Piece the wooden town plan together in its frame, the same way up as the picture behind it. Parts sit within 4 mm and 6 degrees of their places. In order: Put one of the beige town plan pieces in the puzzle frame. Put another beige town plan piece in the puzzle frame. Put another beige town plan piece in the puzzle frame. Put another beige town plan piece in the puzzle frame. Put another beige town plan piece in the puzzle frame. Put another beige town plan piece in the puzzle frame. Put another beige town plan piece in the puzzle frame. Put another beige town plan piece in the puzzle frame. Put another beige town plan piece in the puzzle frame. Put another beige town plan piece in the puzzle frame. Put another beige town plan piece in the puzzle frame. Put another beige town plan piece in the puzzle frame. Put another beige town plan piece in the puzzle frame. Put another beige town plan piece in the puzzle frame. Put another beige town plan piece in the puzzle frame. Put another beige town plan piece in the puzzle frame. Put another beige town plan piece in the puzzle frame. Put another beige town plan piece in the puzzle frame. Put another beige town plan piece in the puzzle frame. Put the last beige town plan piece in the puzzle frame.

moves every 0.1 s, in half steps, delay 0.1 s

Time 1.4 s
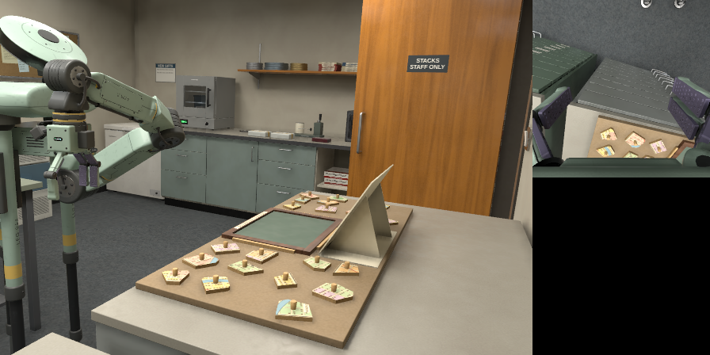C511 R398561480500600500515500599120e430532558

hold
R509504505500488504500
R520510511501468513500
R528514514502452519500
R532516514499442522500
R532516514495436524500e525528559
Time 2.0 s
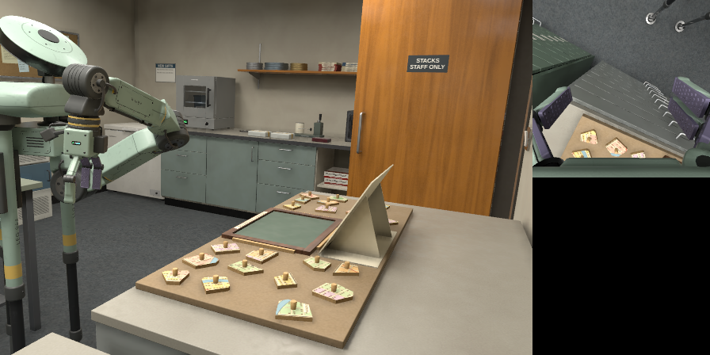C511 R402563482490599499487500599120e432533562

R530514515491432524500e532546560
R532514513488430523500
R532514513486430523500
R532514514483432520500
R532514514481436517500
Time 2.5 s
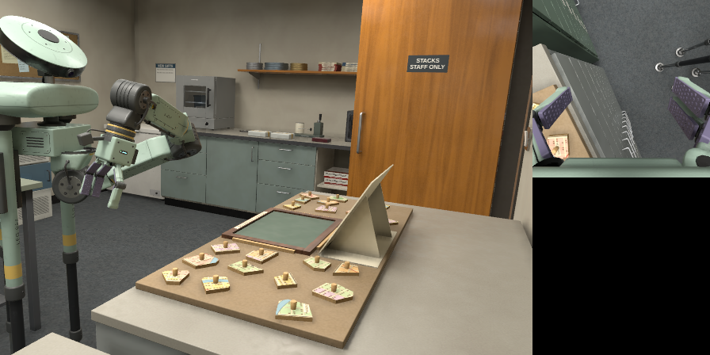C511 R411567486476594476429500571120e438542582

R534514514481440512500
R532512513482448510500
R524510509488464507500
R509504505494486502500
hold
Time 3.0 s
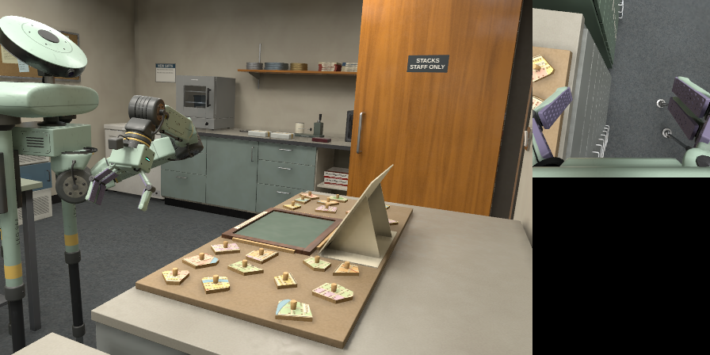C511 R418570489484587453405500532120e437546603

hold
hold
B502501499
B509504496
B518508492
R504502500 B528513488
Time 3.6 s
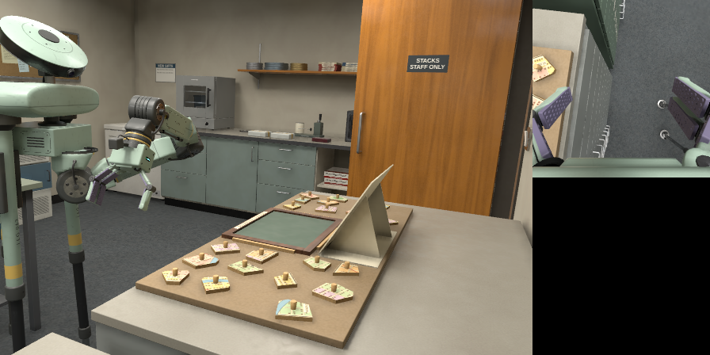C511 R419570489484587453405501533120e438546603

B537517484
B544519480
B549521478
B554524475
B557526474
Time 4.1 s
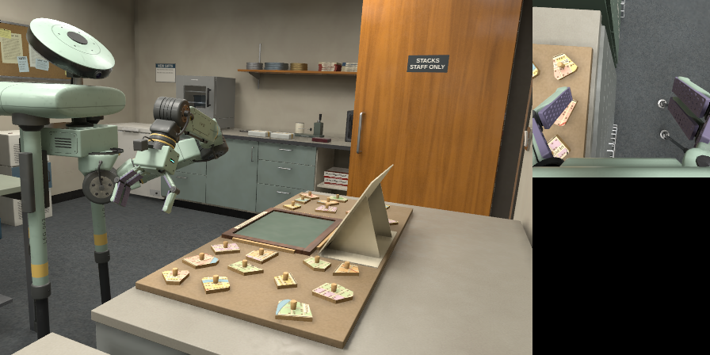C511 R437571487481587454408500539120e467546599

B561527472
B562527473
B562527473
B559525473
B556524474
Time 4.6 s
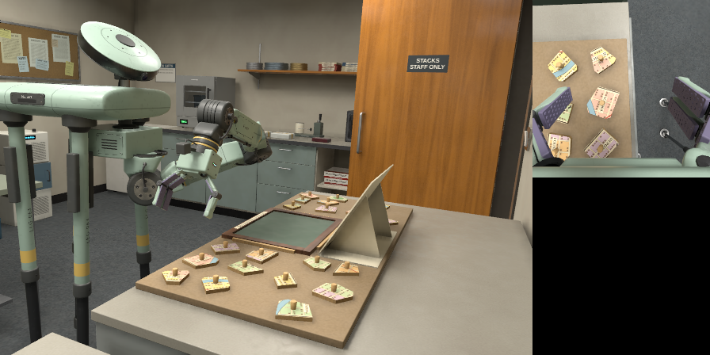C511 R459571482476587456412500548120e497546592

B551523477
B546521479
B540518482
B533515485
B525511489
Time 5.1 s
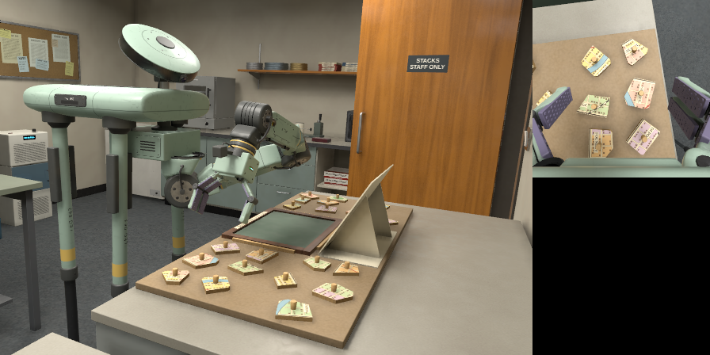C511 R480571476472587459417500556120e529546581

B516507493
hold
hold
hold
hold
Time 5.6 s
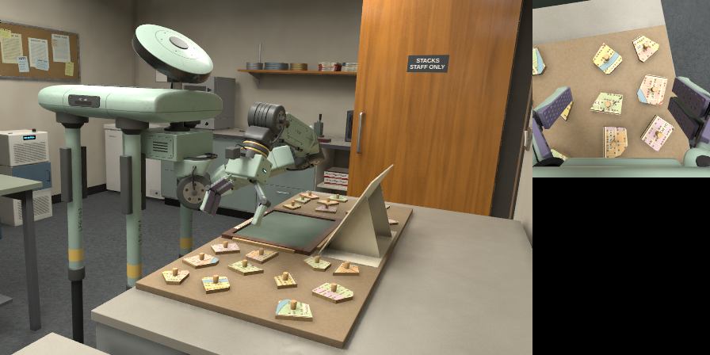C511 R483570474472587459418500557120e533546579

hold
hold
hold
E506505
E525519
E547535
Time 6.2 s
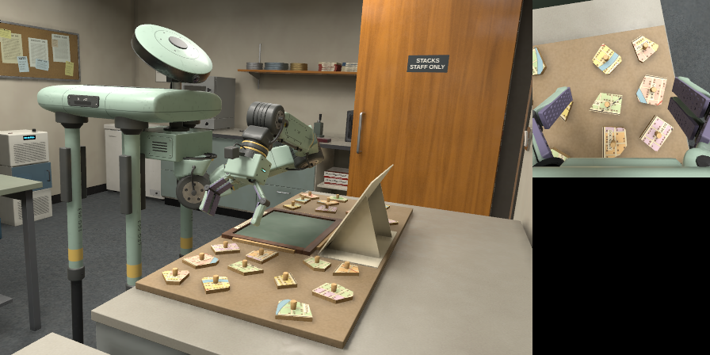C511 R483570474472587459418500557120e533546579

E557543
E545534
hold
hold
hold
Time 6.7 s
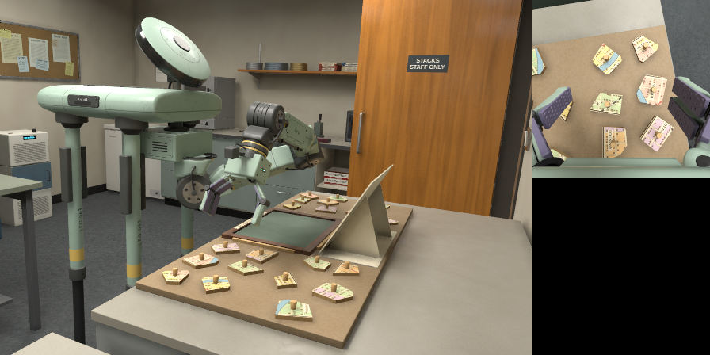C511 R483570474472587459418500557120e533546579

hold
hold
hold
R521496501500476500500
R541494503500452500500e496490529
R551492504500438500500e501504520
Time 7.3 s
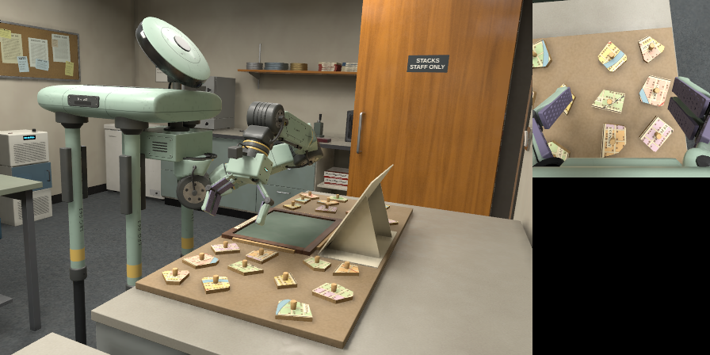C511 R488570475480587455409500542120e532544583

R552492502500428500500e501504511
R552492502500420500500e496492502
R551492504500416500500e499496485
R553490504500416500500e499494470
R553492504500416500500e492482464
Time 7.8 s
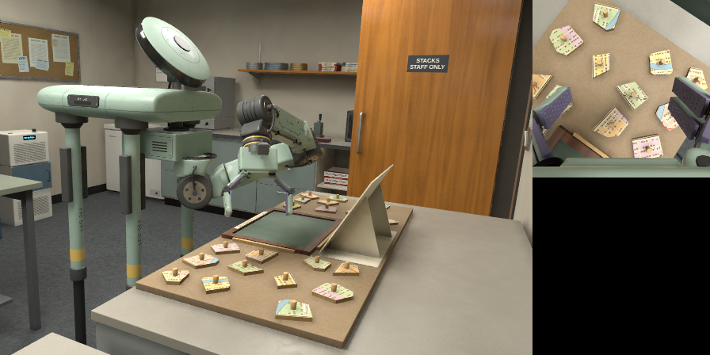C511 R500568476511587451403499476120e532544583

R552492506501418497500e491482458
R552490506501422497500e488476457
R549492505502430499500e483464468
R542494504502444499500
R526496503499468498500
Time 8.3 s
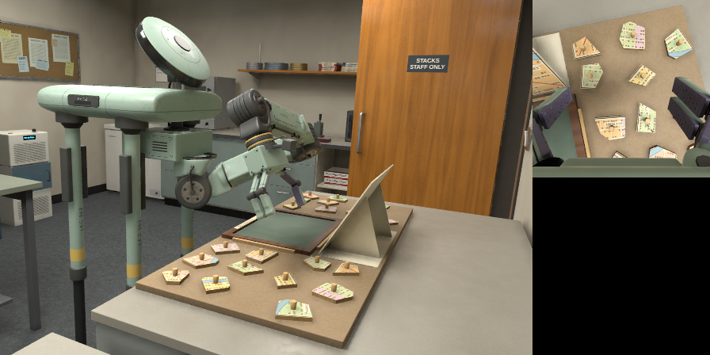C511 R514565477540587471442500418120e529538573

R509498500499490498500
R501500502
hold
hold
hold
R509500524500504500500
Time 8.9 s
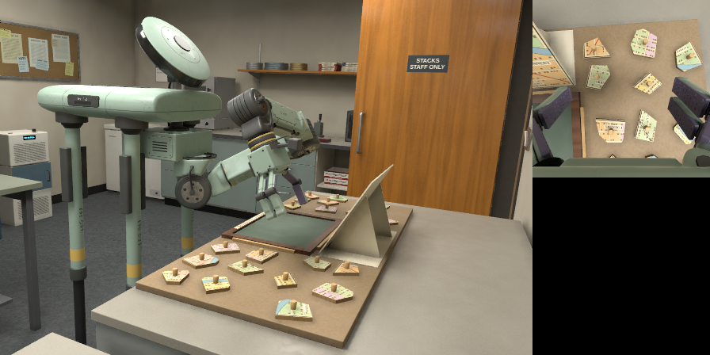C511 R517565478543586475450500413120e528535572

R519500553500508500500
R530500581500510500500
R538502597501512502500e514548604
R543502608501514502500e510562613
R544502616502514499500e489546630
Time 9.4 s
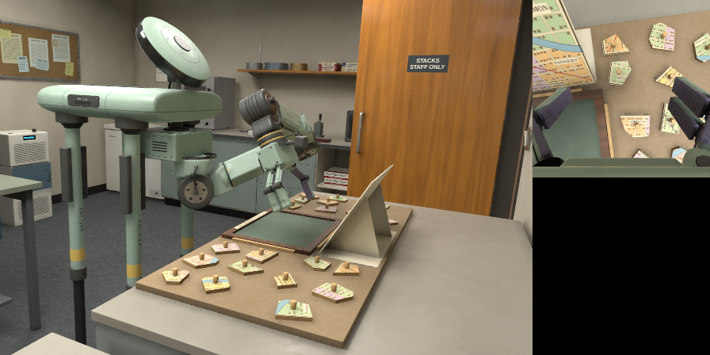C511 R523565497541586471442499418120e531546597

R544502619502514499500e467534640
R543500617503514501500e449526640
R544500614501516502500e447542625
R545500618501516502500e449560611
R545502618501516502500e437552601
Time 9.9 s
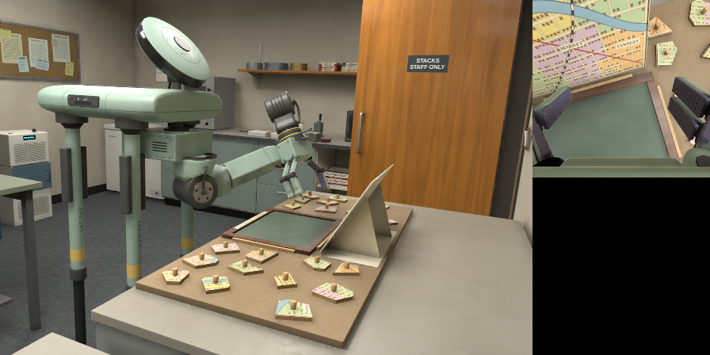C511 R535565529536586465431500428120e518558632

R544502616502516499500e434550589
R544502614502514499500e429538578
R545502618501514502500e432536566
R541502609501512502500e445536548
R537502600502512499500e443520543
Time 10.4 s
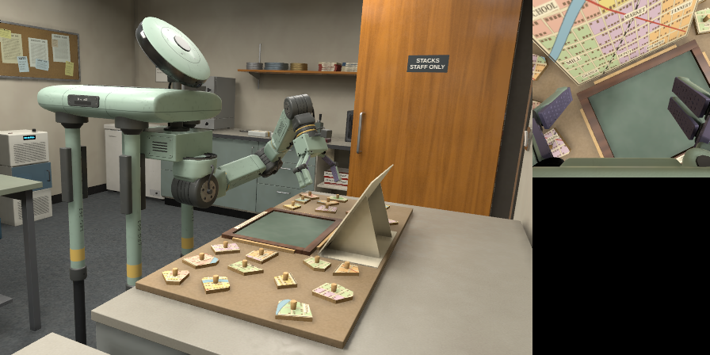C511 R546566561530586460421499439120e500570652

R531500578502510499500e455506531
R520500555502508499500e475506517
R512502530
hold
hold
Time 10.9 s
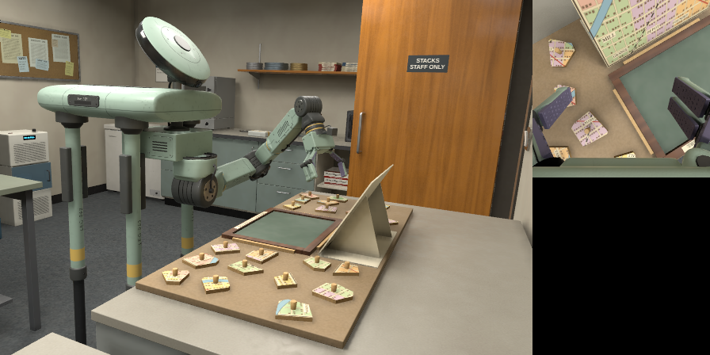C511 R552566577528586458416500445120e493572657

R499500498500500500500
R501500502500502500500
R501496521500510500500e487494506
R504492545500518500500e468482516
R504488569500524500500e453478522
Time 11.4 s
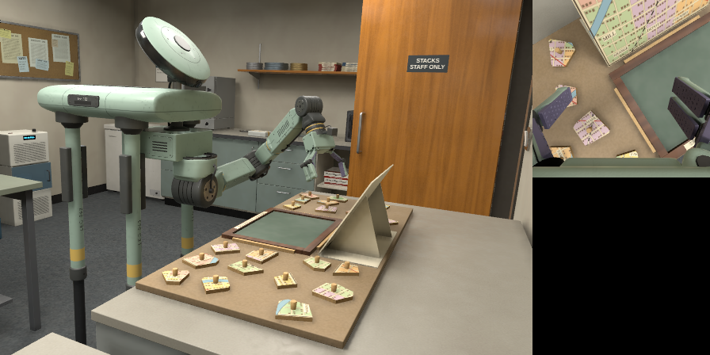C511 R552566579526587457415500448120e492572657

R506484586500526500500e452474521
R507484599500530500500e452464516
R508484605500532500500e450448511
R508482609500532500500e460442504
R508480605502532499500e471438496
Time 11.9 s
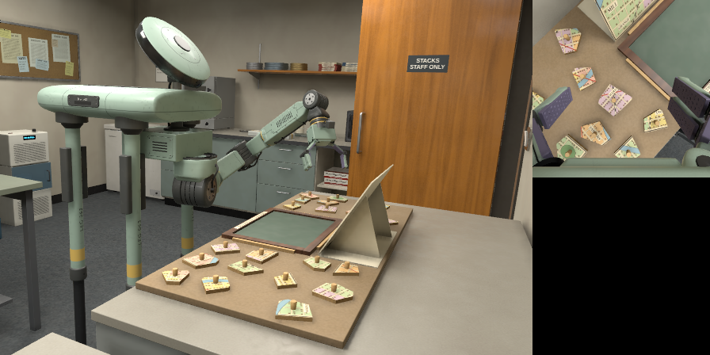C511 R554561606512586451403500475120e477560662

R506484597502530499500e483434488
R506486588502528499500e499450485
R504488569502524499500e517472485
R505494547503520501500e520480486
R503498521503512501500e511486490
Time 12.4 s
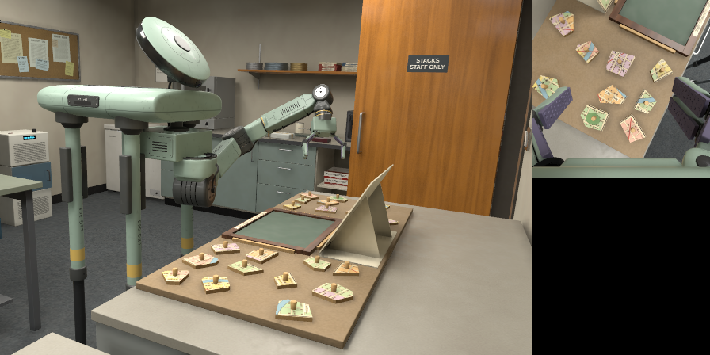C511 R555557629500586449400500501120e477549658

R501500506e505492496
hold
hold
R492504475502510499493
R483508446506522499481
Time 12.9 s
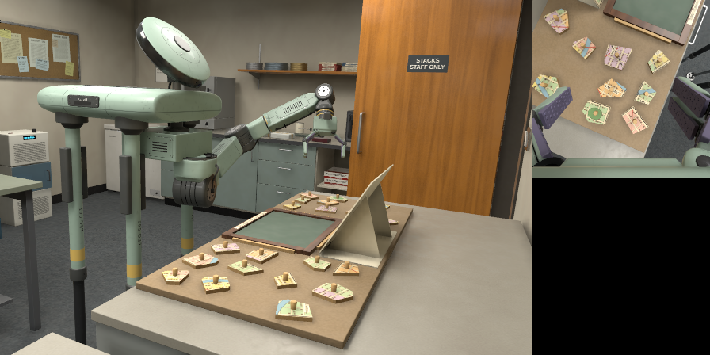C511 R555557631497587450400500505120e478548658

R475512421508528498500
R469514402508532498473e509496496
R465516390508534498500e516496492
R466516388508534498476e527496487
R466518383507538497500e535492481
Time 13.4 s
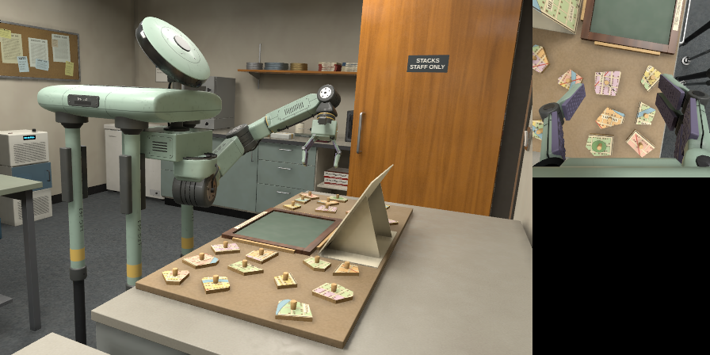C511 R547561605486591460406500534084e482548656

R469516384507540497481e544486472
R473516382508542494500
R477518382508542494476
R478518384506542495500
R478518384505542493478e568482439
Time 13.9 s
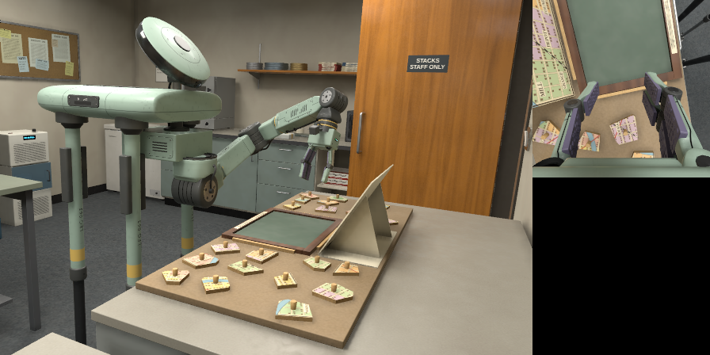C511 R541565576478594474423500564055e494545649

R480516383506542490500e567480431
R479516382506544490500e569482421
R480518379504546489500e568484410
R481518381504546489500e562486406
R479516382501544488500e555488398
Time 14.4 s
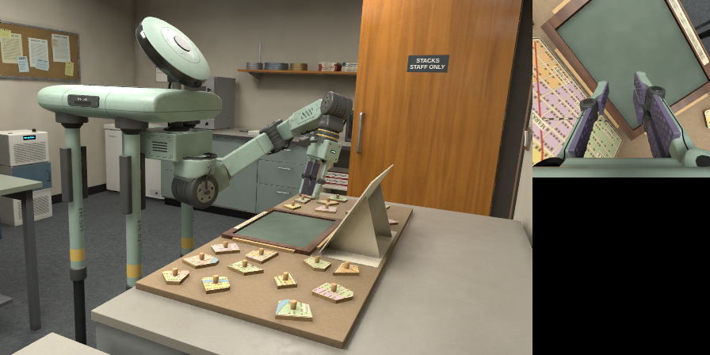C511 R535570544478597490456499590034e513540628

R481516381501544488500e549490394
R481518381501544488500e542492389
R481518381499542489500e534496386
R484518379497540488500e527500385
R494518381497538488500e519504387
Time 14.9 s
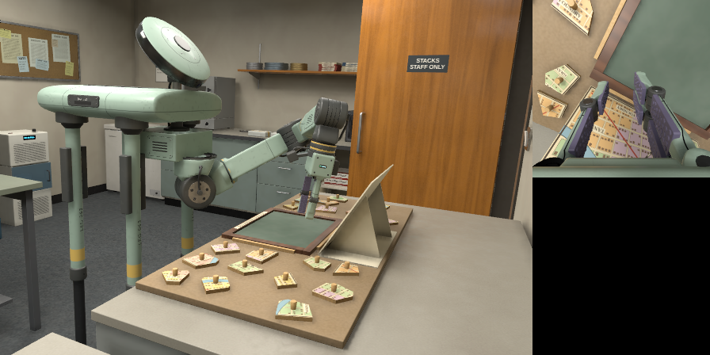C511 R529576508487599501501499600034e528537591

R514518385497538488500
R537520387497536488500
R561518409496532491500
R574516427494530492500
R568512448494528492500
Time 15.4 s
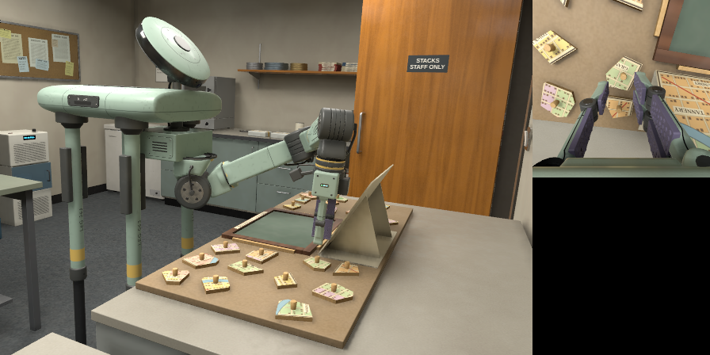C511 R536580481495600503532499595034e530541567

R550510465497524493500
R530506484497514495500
hold
hold
R503498501499500498500
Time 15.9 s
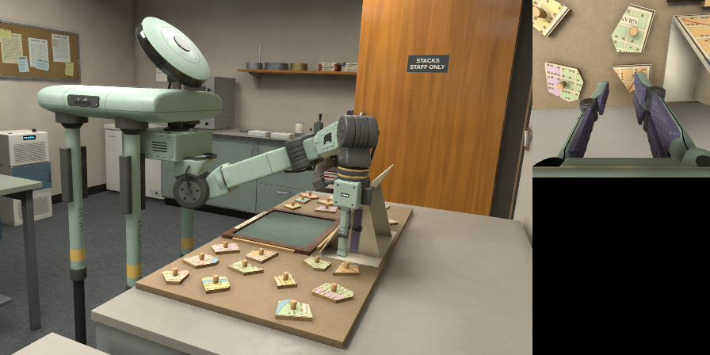C511 R547582473499600501548500588034e530544558

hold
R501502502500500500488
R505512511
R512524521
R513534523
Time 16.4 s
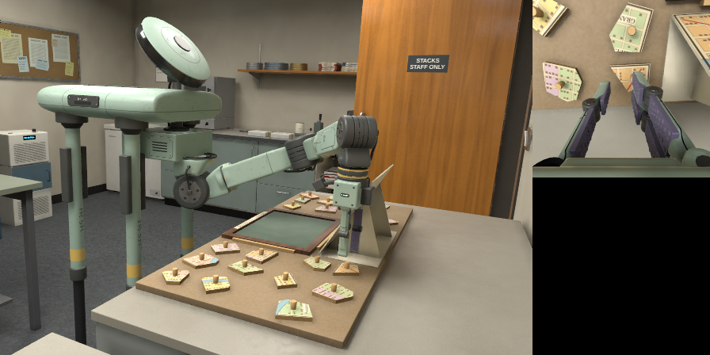C511 R547583474500600500548500588026e530544559

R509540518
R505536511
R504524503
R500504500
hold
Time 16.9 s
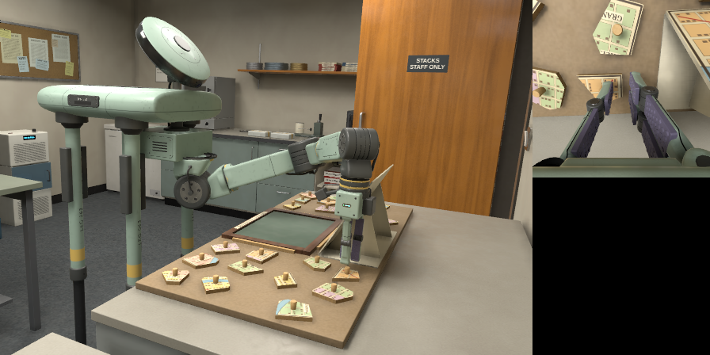C511 R549589477500600500548500588022e532547564

hold
hold
hold
R498474496500504500512
R497450488500510500500
R494456469498520501500
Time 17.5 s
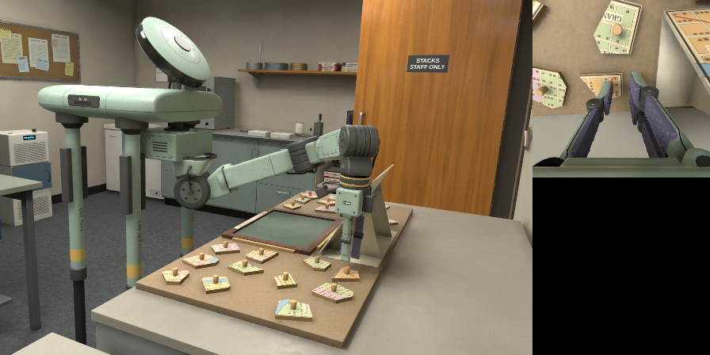C511 R549586477500600500550500587024e532546563

R493480457500528500500
R494498469500522500500
R497500488
R500498500499500498500
hold
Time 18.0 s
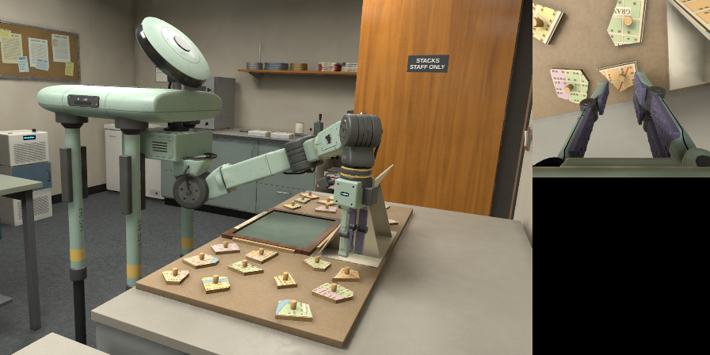C511 R548581470500600500563500578034e529545555

hold
R502516499500500500488
R500532500
R500542500
R499540498
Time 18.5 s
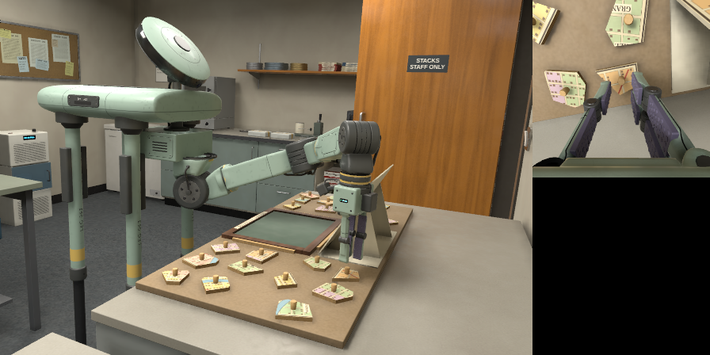C511 R548587470500600500562500578021e530547556

R500534500
R500524500
hold
R500504500
R500500500500500500478
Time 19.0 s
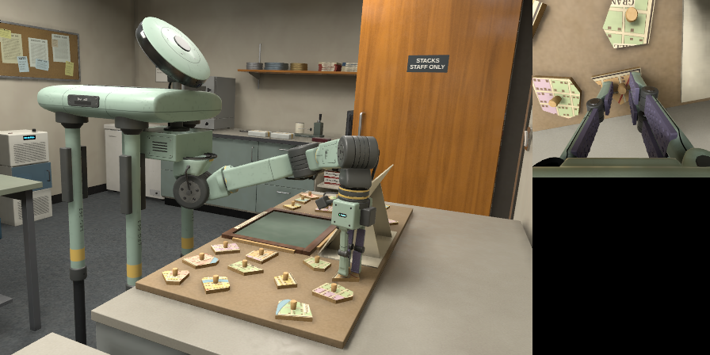C511 R548592470500600500562500578022e532550557

hold
hold
hold
hold
hold
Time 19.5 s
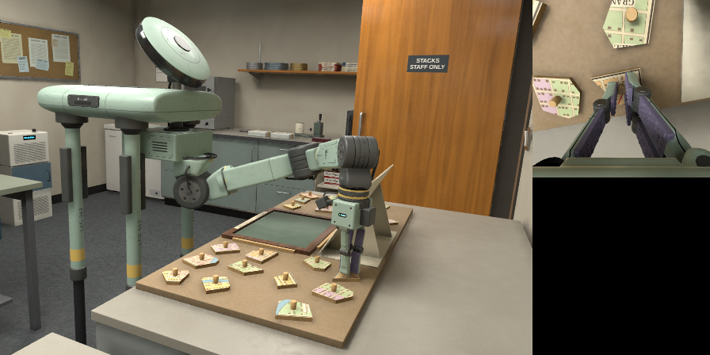C511 R548592470500600500562500578009e532550557

hold
hold
hold
hold
R500482500
R497462504500498500500
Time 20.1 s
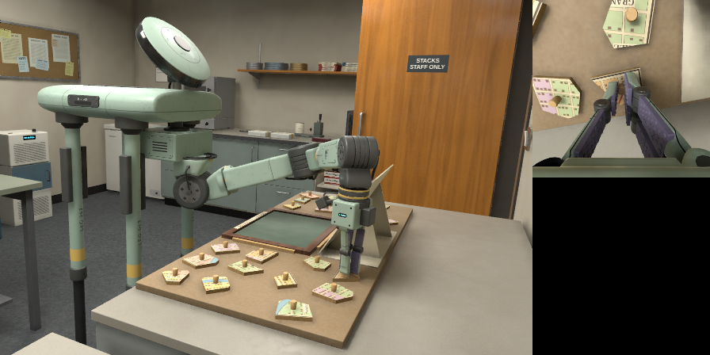C511 R548592470500600500562500578008e532550557

R477450522500482500500
R454452542500464500500
R432468561500452500500
R422486573501442502500
R419496581501438502500
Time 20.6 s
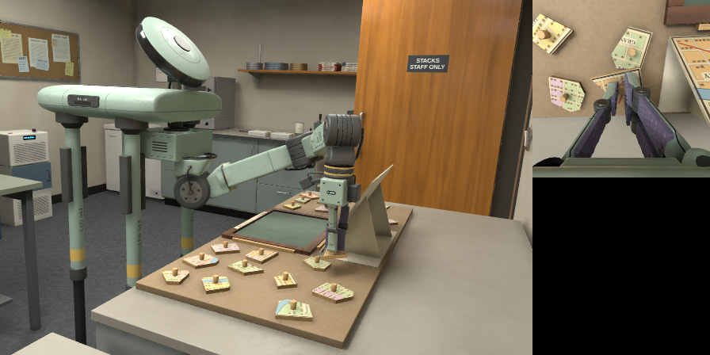C511 R539582478501600499542500591008e530542566

R419500585502436504500e498488583
R420500587500436504500e497496581
R422502586502436504500e500510573
R422500588502436504500e492504572
R424500587501438502500e481490576
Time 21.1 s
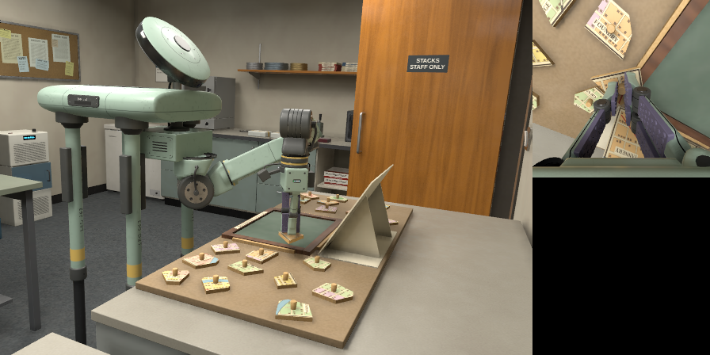C511 R516581501501600499483501599008e529539589

R424500587501438502500e483498570
R423502585502438504500e478496570
R429510578502442504500e481502562
R438518570501448502500e488514550
R460530546501466502500
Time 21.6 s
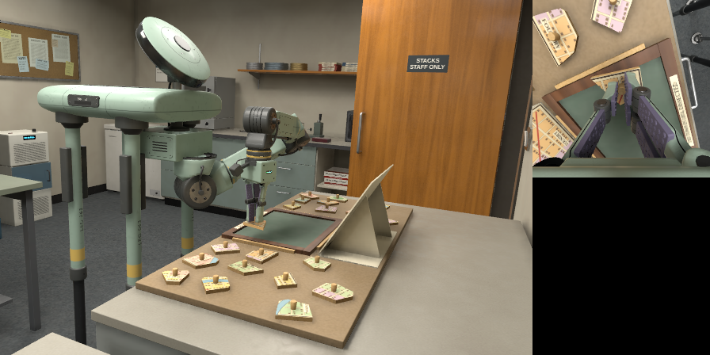C511 R494583526501600499429501570008e523539611

R483536519502486504500
R495522504
R500508500
hold
hold
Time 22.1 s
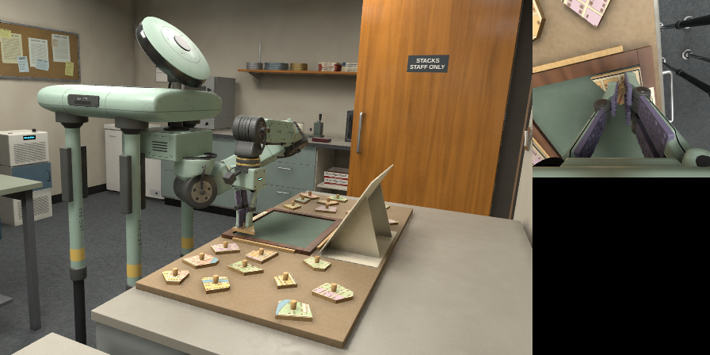C511 R490588530500600500422500562008e523541613

hold
R500502500
R500504500
R500508500
R500510500
R498510501
R497508499
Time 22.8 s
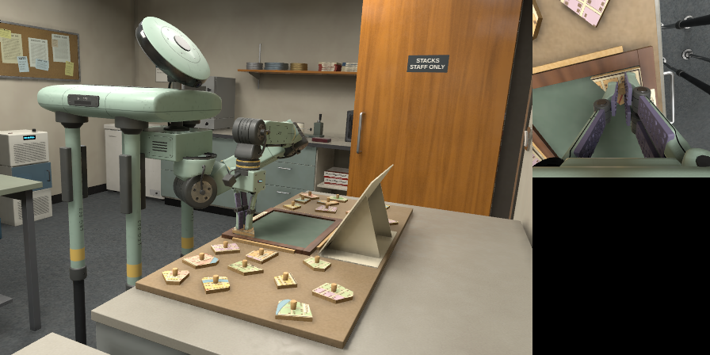C511 R490590530500600500422500562008e523542613

R497506499
R499504498
hold
R500500500500500500500
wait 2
R500500500500500500511
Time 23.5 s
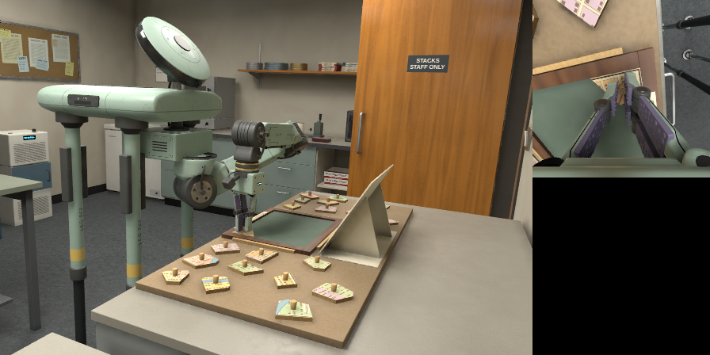C511 R490591530500600500422500562008e523542613

hold
hold
hold
hold
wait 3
R501476502500500500515
